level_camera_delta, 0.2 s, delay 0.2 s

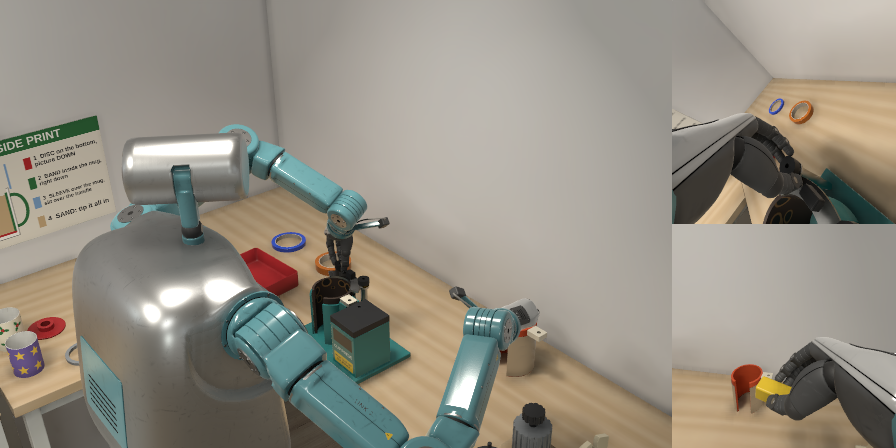R 277 930 1292, -12 76 64, 91 -17 37, 19, tips 16 29 124, 20 62 125, 4 62 125. L -41 1009 1684, 0 100 0, 35 1 -94, 26, tips 14 -25 125, 24 -66 125, 6 -65 125. Base. Camera 1172, -2 47 88, 100 5 0

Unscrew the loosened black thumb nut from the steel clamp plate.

R500500500500500500485t500516495i500491497m501494498 L499500498498615500504t499502499i500498500m500497500 B500500500
